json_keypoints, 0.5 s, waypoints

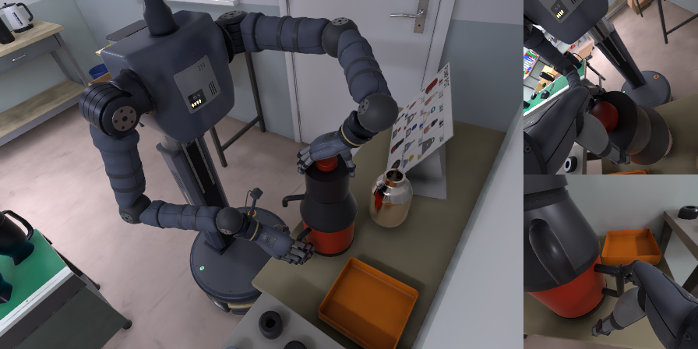R 445 -65 68, 14 66 -74, 98 -20 0, 93, tips 15 -7 124, 21 101 125, 4 101 125, -12 102 122, -28 101 104. L 497 33 301, 0 1 -100, 98 21 0, 96, tips 15 10 123, 22 -113 119, 4 -112 122, -13 -107 121, -28 -106 101. Camera 785 -454 860, -53 48 -70, 77 61 -17
{"right": {"points": [428.9, -143.5, 157.6, 389.9, -53.3, 68.4, 501.0, -76.4, 68.5], "thumb": [15.0, -7.3, 124.2], "index": [21.0, 101.0, 125.5], "middle": [4.0, 101.3, 125.3], "ring": [-12.4, 101.9, 121.6], "little": [-28.2, 100.8, 104.1]}, "left": {"points": [497.0, 31.7, 421.3, 554.1, 44.7, 301.5, 440.6, 20.8, 301.0], "thumb": [15.3, 10.3, 122.8], "index": [21.7, -113.0, 119.3], "middle": [4.2, -111.9, 121.8], "ring": [-12.7, -107.3, 120.9], "little": [-28.0, -105.7, 101.4]}}

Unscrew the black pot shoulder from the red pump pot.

{"right": {"points": [428.7, -143.5, 157.6, 389.6, -53.3, 68.3, 500.8, -76.5, 68.4], "thumb": [14.9, -7.9, 124.2], "index": [21.0, 101.6, 125.1], "middle": [4.0, 101.1, 125.3], "ring": [-12.5, 101.7, 121.7], "little": [-28.2, 101.1, 103.9]}, "left": {"points": [494.1, 34.2, 421.5, 512.7, 87.3, 301.6, 475.8, -18.8, 301.4], "thumb": [15.3, -7.8, 125.7], "index": [19.8, -103.0, 122.3], "middle": [3.9, -105.5, 123.0], "ring": [-12.7, -106.3, 120.8], "little": [-28.1, -106.2, 101.0]}}
